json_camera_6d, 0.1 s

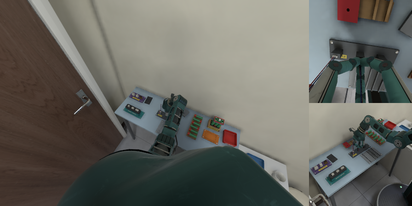R 103 81 875, 0 57 82, 65 62 -44, 0, tips 0 -8 152, 6 4 150, -7 4 151. Base. Head -35 55. Camera 824, 0 -57 -82
{"arm": {"position": [0.103, 0.081, 0.875], "rotation": [0.758, -0.535, 0.373, 0.652, 0.620, -0.436], "gripper": 0.000, "thumb": [0.000, -0.008, 0.152], "index": [0.006, 0.004, 0.150], "middle": [-0.007, 0.004, 0.151]}, "base": [0.000, 0.000, 0.000], "head": [-0.610, 0.960]}

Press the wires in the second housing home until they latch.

{"arm": {"position": [0.104, 0.083, 0.877], "rotation": [0.758, -0.534, 0.374, 0.652, 0.620, -0.436], "gripper": 0.000, "thumb": [0.000, -0.008, 0.153], "index": [0.001, 0.001, 0.147], "middle": [-0.003, 0.002, 0.148]}, "base": [0.000, 0.000, 0.000], "head": [-0.609, 0.960]}
